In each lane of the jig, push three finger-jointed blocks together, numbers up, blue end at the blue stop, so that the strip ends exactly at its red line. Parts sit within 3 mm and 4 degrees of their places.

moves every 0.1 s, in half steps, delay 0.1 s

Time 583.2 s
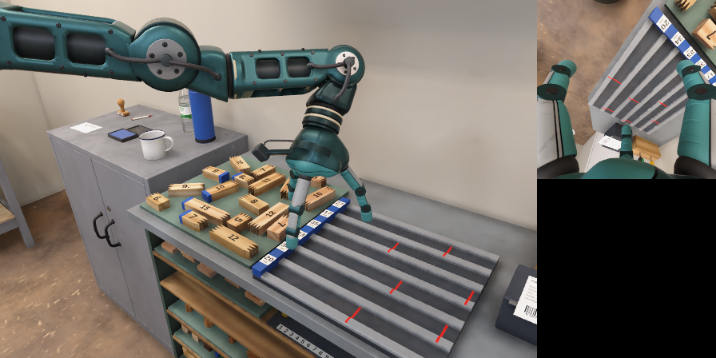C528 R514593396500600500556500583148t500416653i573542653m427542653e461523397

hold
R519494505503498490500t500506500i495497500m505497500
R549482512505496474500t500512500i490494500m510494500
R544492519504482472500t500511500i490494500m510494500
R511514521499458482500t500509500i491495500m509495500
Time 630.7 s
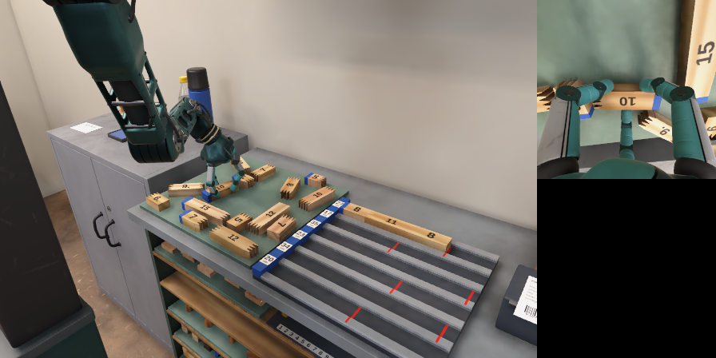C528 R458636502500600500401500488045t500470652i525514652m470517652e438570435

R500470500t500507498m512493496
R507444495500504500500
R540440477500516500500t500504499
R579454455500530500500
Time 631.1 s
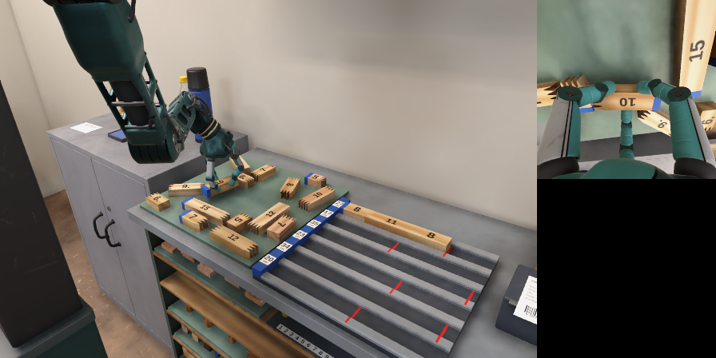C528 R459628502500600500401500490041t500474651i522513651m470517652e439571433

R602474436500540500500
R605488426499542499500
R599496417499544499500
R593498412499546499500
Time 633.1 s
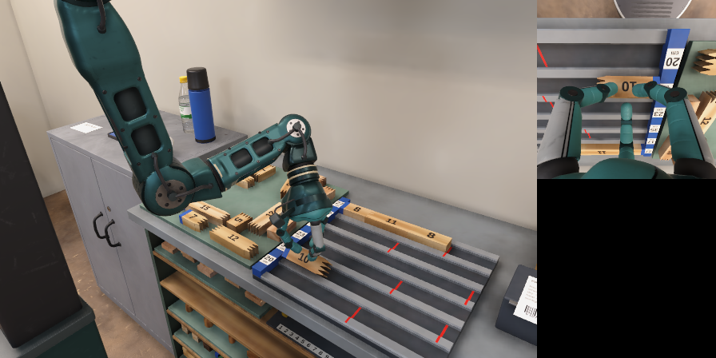C528 R512628419500600500468500595024t500478650i515509648m482510649e449578403

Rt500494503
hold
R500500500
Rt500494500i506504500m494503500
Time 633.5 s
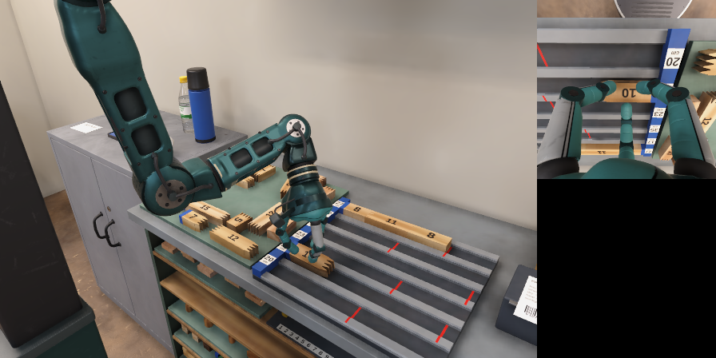C528 R512629419501600500467500595037t500473653i523513652m477513652e449578403

Rt500489500i510506500m490506500
Rt500489500
hold
Ri503502500
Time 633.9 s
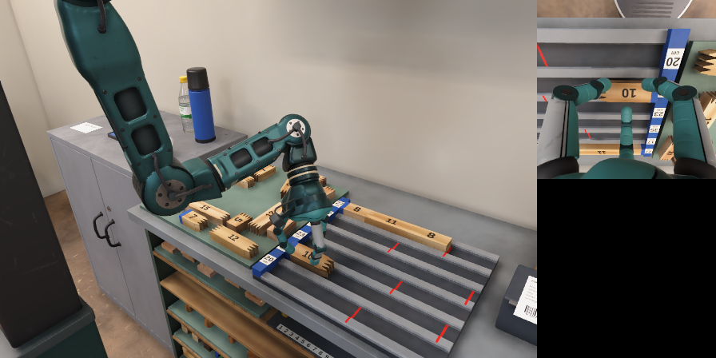C528 R512629419501600500467500595057t500462653i532518652m468518653e449578403

hold
hold
R497500497511502491500
R493498493520502483500
R491498492523502480500
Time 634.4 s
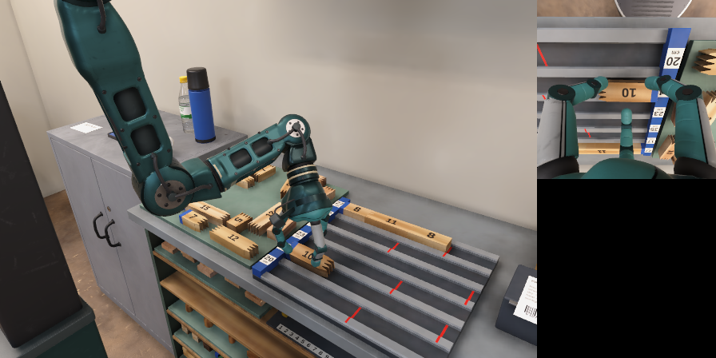C528 R511629419504600505468497595061t500461653i534519652m467519653e444579400

R493498493522502482500
hold
R497500500506500497500
hold
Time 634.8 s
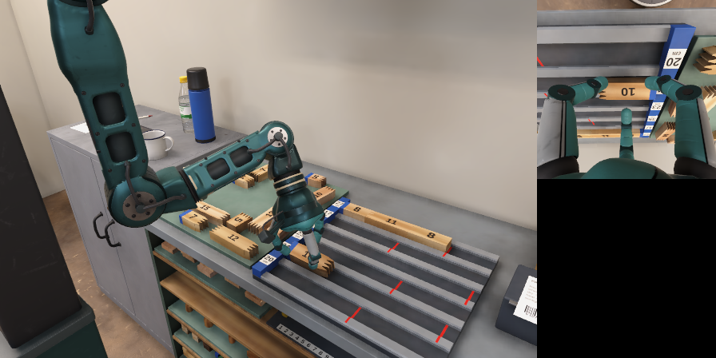C528 R510628418514598517468488594061t500461653i534520652m467519653e438579396

hold
R501512501501500499500
R503522503504500496500
R503528503
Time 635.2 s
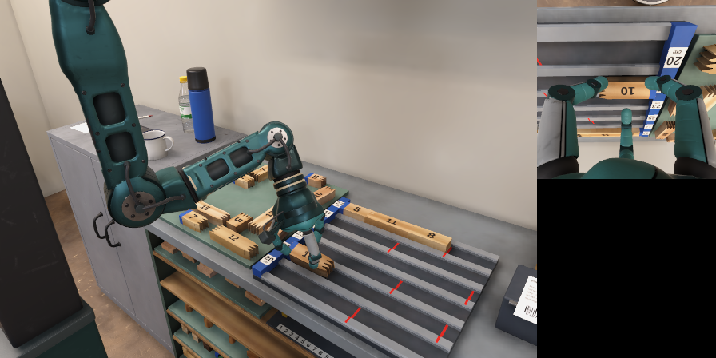C528 R511630418515597518468487594061t500461653i534520652m467519653e437579396

R504526504
R504522504
R504516504
hold
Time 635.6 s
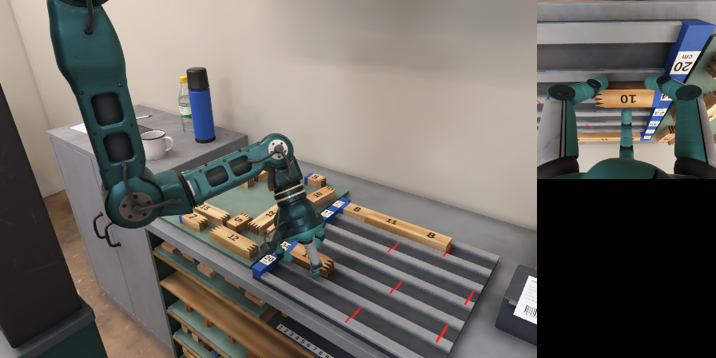C528 R511635419516597519468487594061t500461653i534520652m467519653e437579396

hold
Rt500503500i498499500m503498500
Rt500508500i493496500m507496500
Rt500503500i498499500m501499500
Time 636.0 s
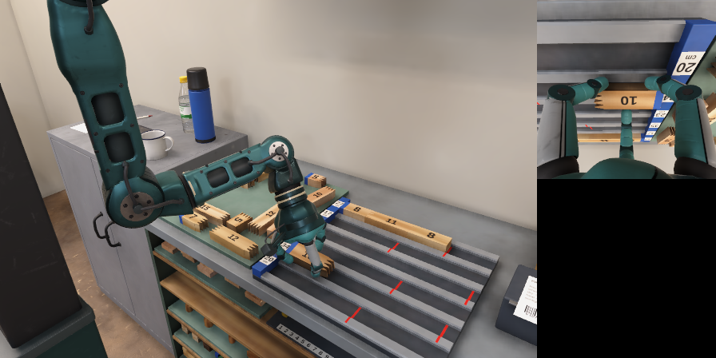C528 R512635419516597519468487594059t500463652i533519652m468519653e437579396

Rt500504499i494497499m506497498
Rt500507498i490494497m510494497
Rt500509497i488493496m513493496
R500496500t500508498
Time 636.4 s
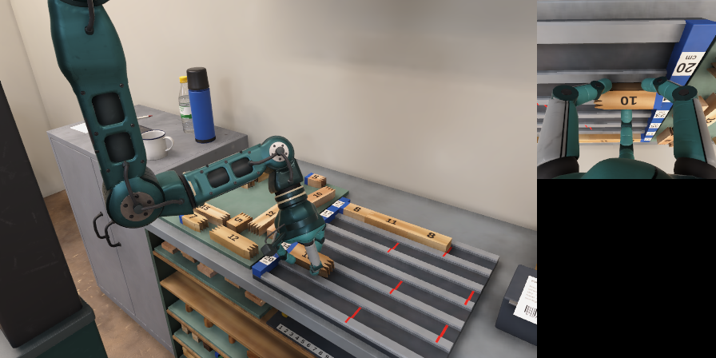C528 R512635419516597519468487594047t500469652i527515651m471517652e437579396

R500470500
R501444501497500503500
R504442501482498514500
R506460500470498524500
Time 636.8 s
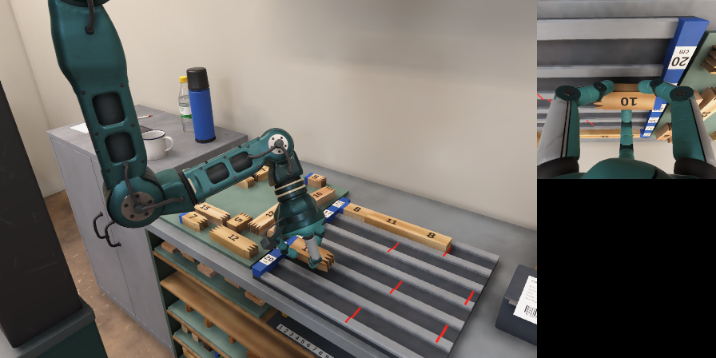C528 R512628419514597517468488594044t500471651i524514651m471517652e441579398

R506496503471500523500
R503526503482500516500
R500526500490500508500
R500510500497500503500
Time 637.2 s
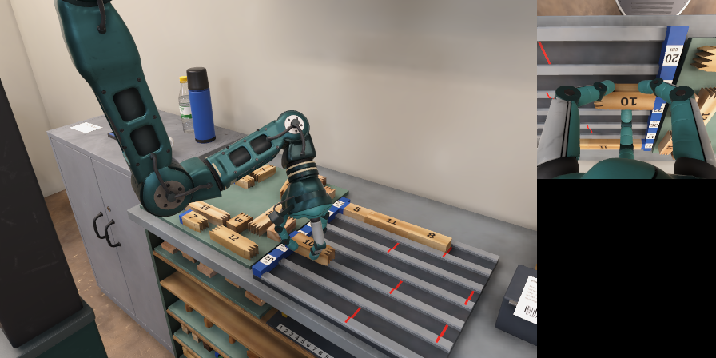C528 R512629419500600500468500595044t500471651i524514651m471517652e449578403

hold
R499500499
R500502500
R503510500
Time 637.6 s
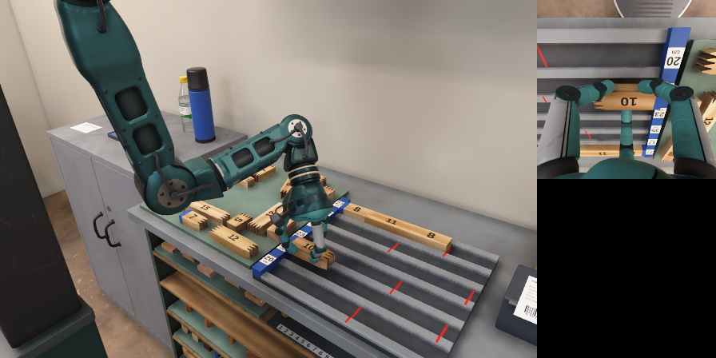C528 R512629419500600500468500595044t500471651i524514651m471517652e449578403

R501518499500498500500
R501522499
R499524499
R500520500
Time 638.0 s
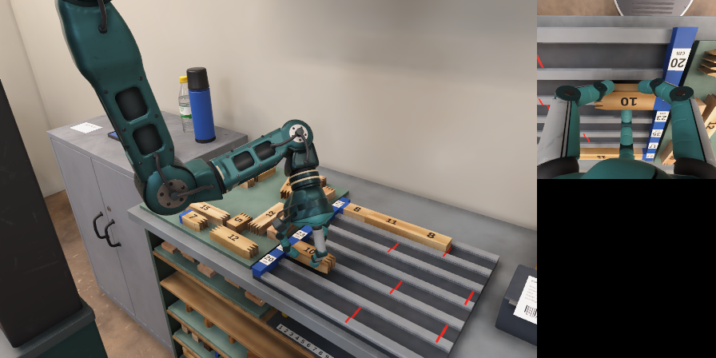C528 R512633418500600500467500595044t500471651i524514651m471517652e449578403

R500516500
hold
hold
hold
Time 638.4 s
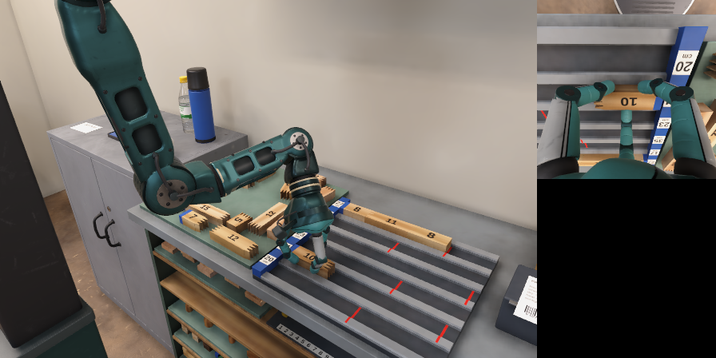C528 R512635418500600500467500595043t500472651i524514651m471517652e449578403

R500500500
Rt500501499i498499499m509495497
Rt500495501i504502501m502499499
Rt500492502i508505502m497501500
Rt500491502i508505502m497502500
Rt500493501i507504501m497502500
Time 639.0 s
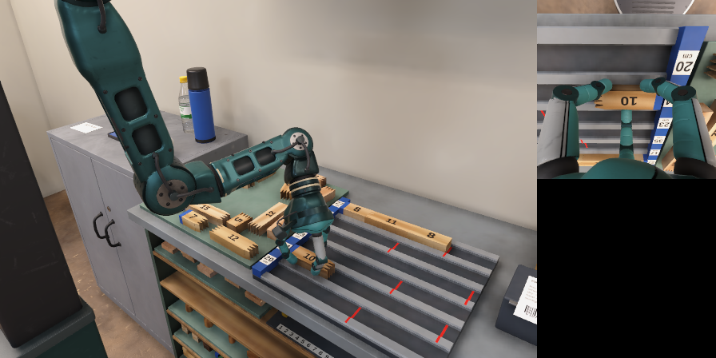C528 R512635419500600500467500595054t500464653i530517652m469518652e449578403

Rt500498500i503502500
Ri501500500
R500494500m501500500
R497468503500498500500
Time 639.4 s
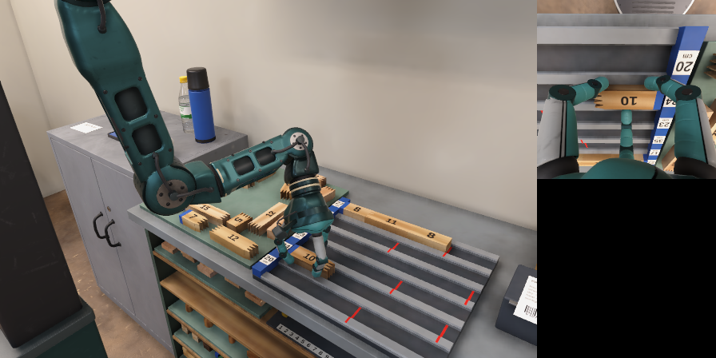C528 R512635419500600500467500595060t500462653i533519652m467519652e449578403

R488442513500490500500
R457438539499460501500
R424454566496430504500
R397476574497414506500
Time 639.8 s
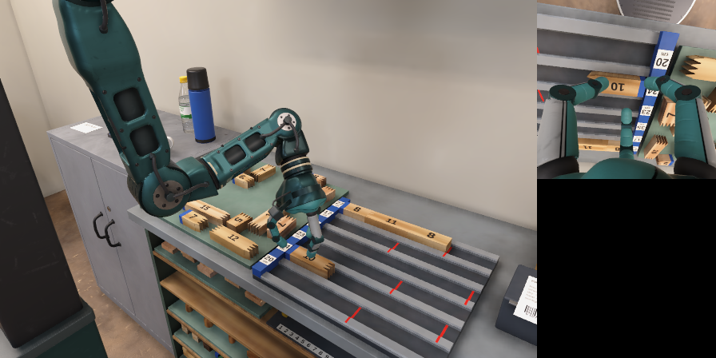C528 R504624426499600498444501583059t500462653i533519652m468519652e444579401

R390494570497410506500
R394506555499414507500
R408514538500426506500
R433528523502448507500
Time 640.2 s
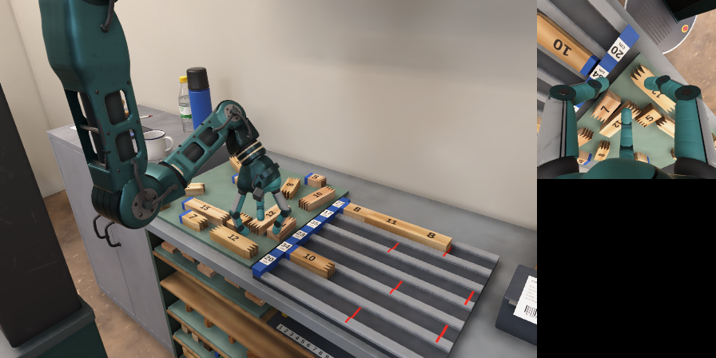C528 R483624438498600495407500537059t500462653i533519652m468519652e434579392

R457536512502466504500
R479528505502484504500
hold
hold
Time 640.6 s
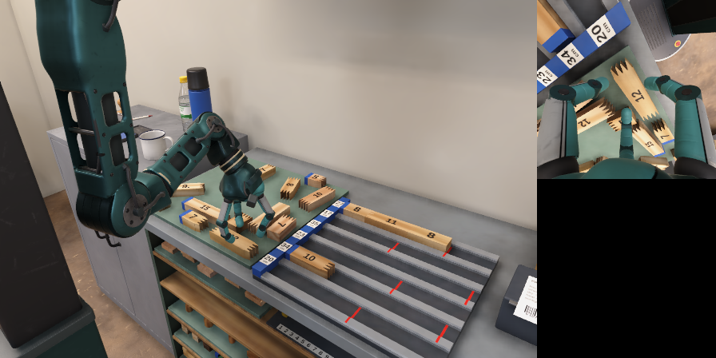C528 R477629439496600495403497523059t500462653i533519652m468519652e433579387

hold
R499508499t500499500i501501500m498501500
R497518500500498500500
R497526500
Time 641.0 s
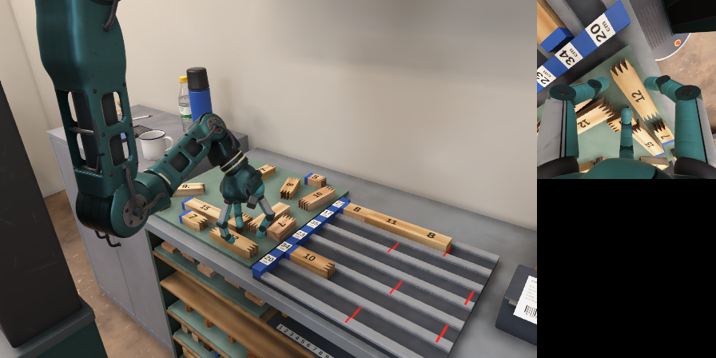C528 R477631439496600495403497522060t500462653i533519652m467519652e432578387

R499526501
R500522500
R500516500
hold
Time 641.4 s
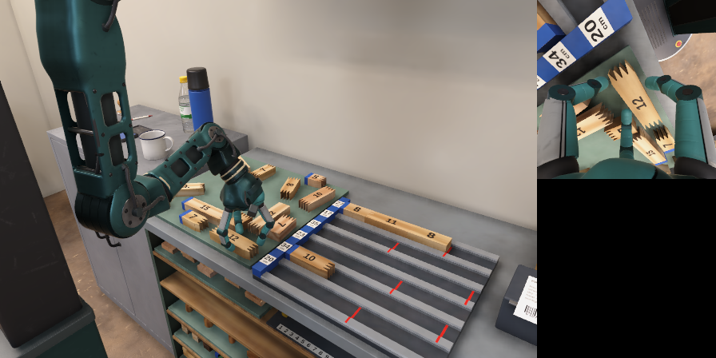C528 R477635439496600495402497522061t500461653i534520652m466520652e432578387

R500502500
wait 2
Rt500506500i495497500m505497500
Rt500511500i490494500m510494500
Rt500503499i497498499m503498499
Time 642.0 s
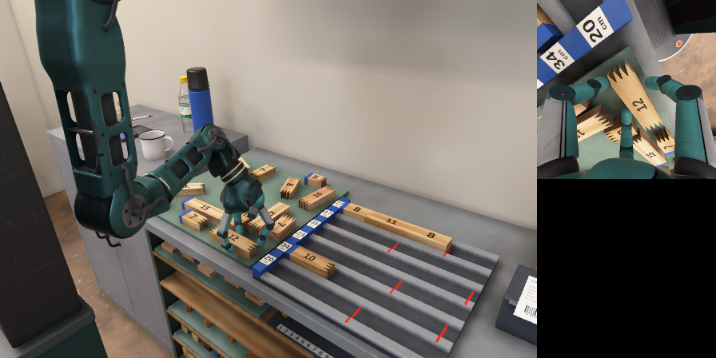C528 R477636439496600495402497522056t500464653i532518652m468519652e432578387

Rt500506498i493496498m507496498
Rt500508497i489493496m509495497
Rm509495497
R500484500t500507498i488493496m509495497
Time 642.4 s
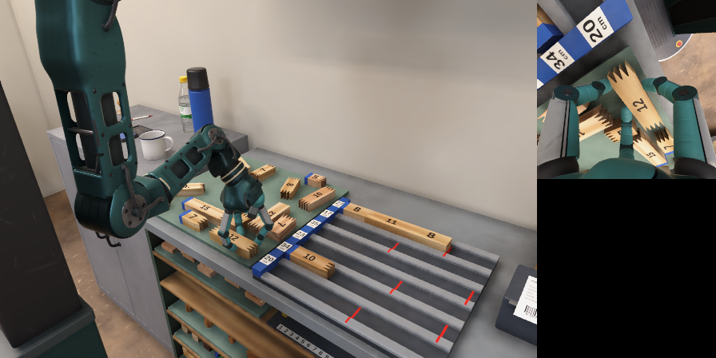C528 R477636439496600495402497522045t500471651i529517652m474515651e432578387

R503454500i487492496
R528436499i488493496
R574442499
R612462493
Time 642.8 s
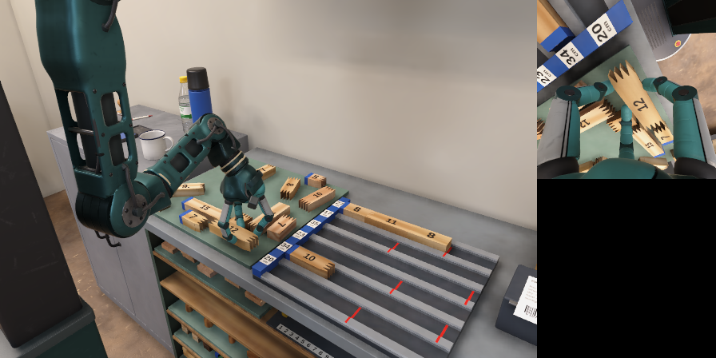C528 R481627439496600496402497522043t500472651i530517652m476514651e434579391

R629482480500498500500
R631496463
R628500449
R619500435
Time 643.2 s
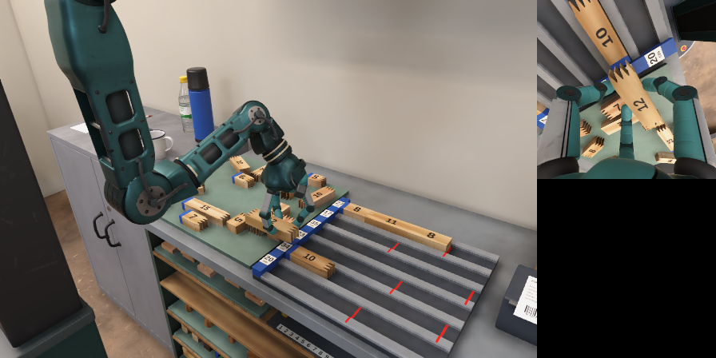C528 R507623434495600496402496521043t500472651i530517652m476514651e443579401

R611500423500498497500
R603502413
R596504406
R583508405
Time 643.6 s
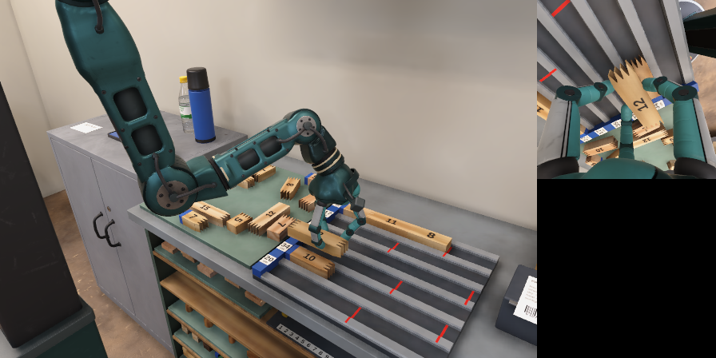C528 R529623418495600496402496520043t500472651i530517652m476514651e455577402

R565512411
R546520426
R530528446499498499500
R516526471
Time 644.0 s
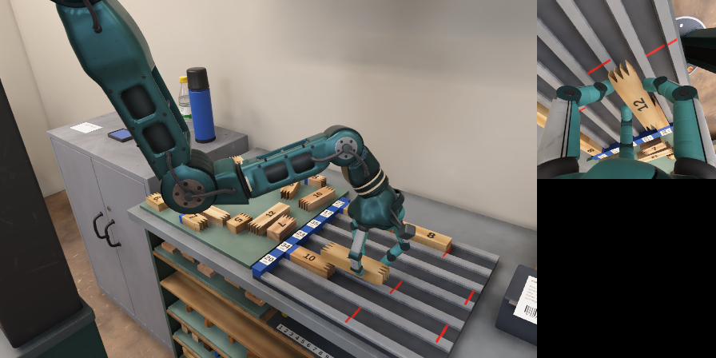C528 R542627400496600496402496520043t500472651i530517652m476514651e462575399

R505514488
hold
hold
hold
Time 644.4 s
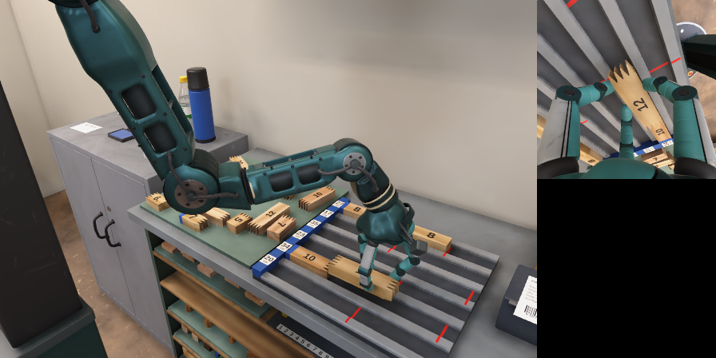C528 R543629398496600495402497519043t500472651i530517652m476514651e463575398

R500508503500502500500
R500518503
R500524503
R499524501
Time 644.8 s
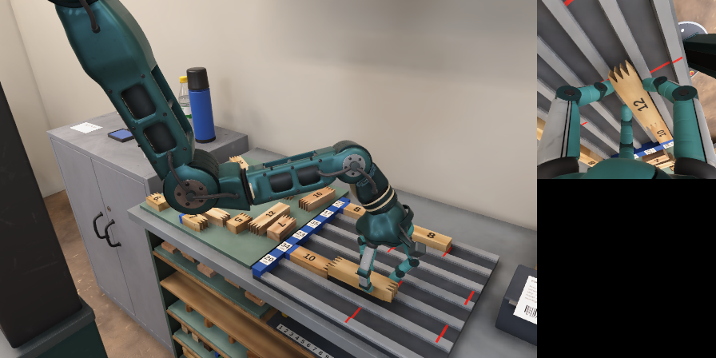C528 R543632398496600495402497520043t500472651i530517652m476514651e463575398

R499520501
R500514500
R500508500
hold
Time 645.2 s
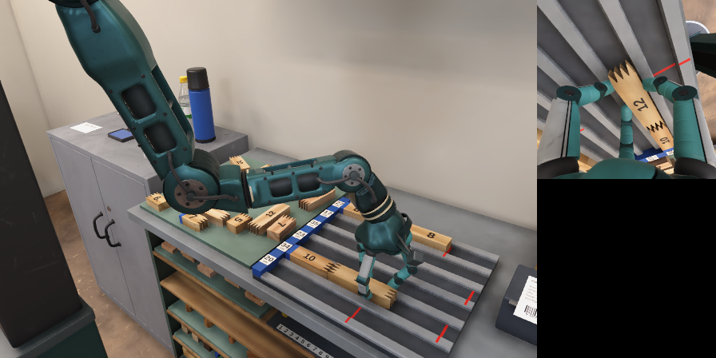C528 R543636398496600495402497520043t500472651i530517652m476514651e463575398

R500500500
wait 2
Rt500501499i491495497m503498499
Rt500495501i498499499m496502501
Rt500491501i502501500m492505501
Rt500491502i503502500m491505502
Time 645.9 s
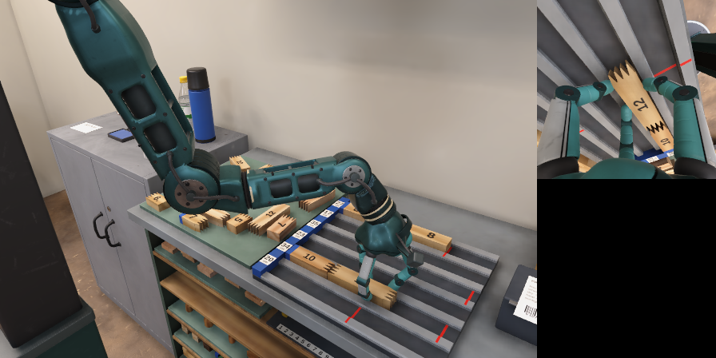C528 R543636398496600495402497520049t500468652i530518652m473515651e463575398

Rt500493501m492505501
R499494501t500498500m497502500
R497470506m499500500
R495444517500498500500t500501500
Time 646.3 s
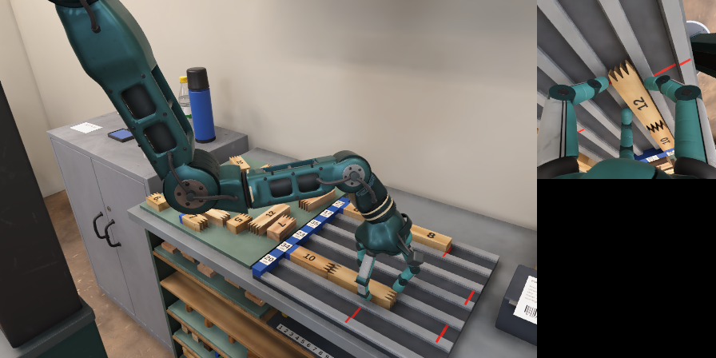C528 R543633399496600495402497520060t500462652i533519652m467519652e462575399

R484440556503490500500
R468454598503482500500
R455474621503478500500
R445488626503476500500
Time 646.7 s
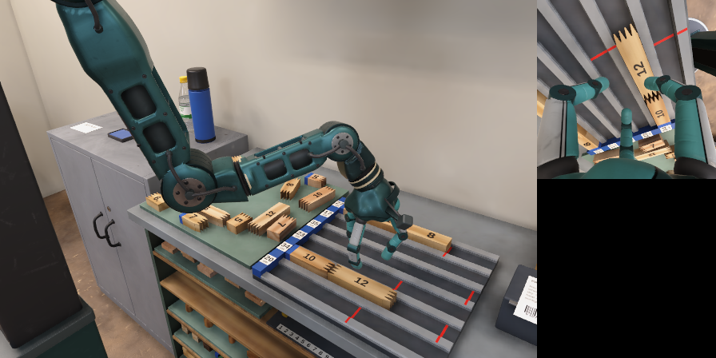C528 R538623416497600497400498510059t500462653i533519652m467519652e459576402

R435496622503476500500
R426500617503474500500
R420500609503474500500
R411500603504474501500
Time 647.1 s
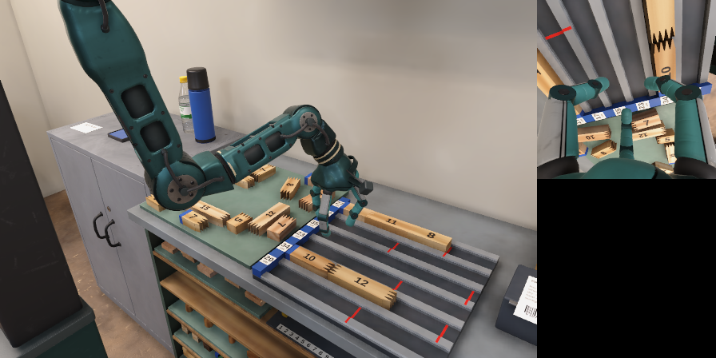C528 R523623440499600497400498491059t500462653i533519652m467519652e451577405

R404500597506474500500
R399504587503474500500
R404510573503476500500
R415514558503480500500
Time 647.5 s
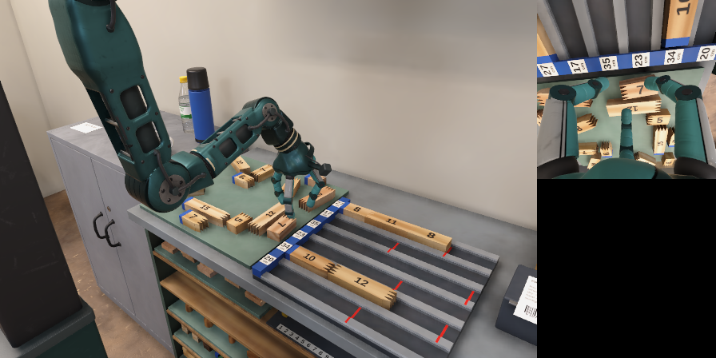C528 R503624458500600499404500473059t500462653i533519652m467519652e444578405

R437524537503486500500
R459532522503490500500
R481524509501494501500
hold
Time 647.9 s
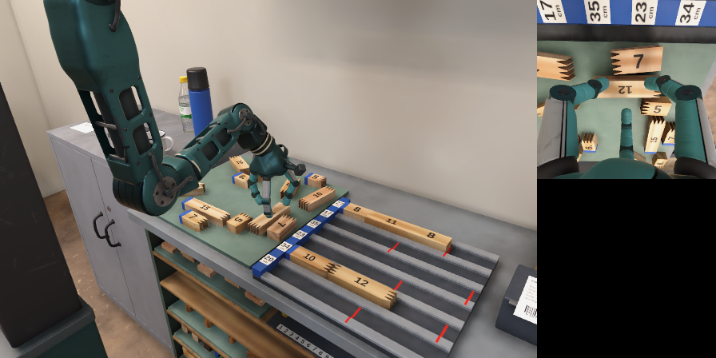C528 R493629464500600500406500465059t500463653i533519652m467519652e441579403

R501500501
hold
hold
hold
R501510499t500498500i501501500m499501500
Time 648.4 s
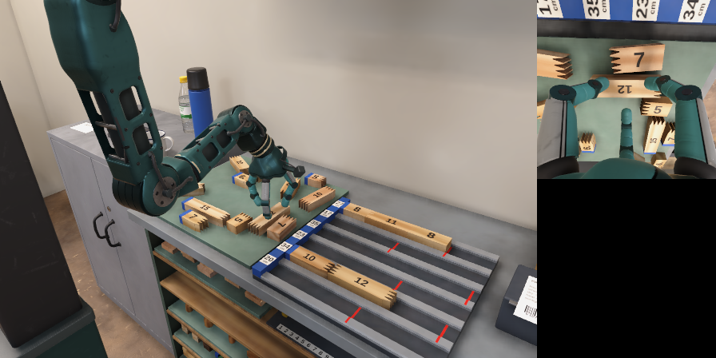C528 R493629464500600500406500465059t500463653i533519652m467519652e441579403

R500518497500502500500
R500522497
R500518500
R497512503
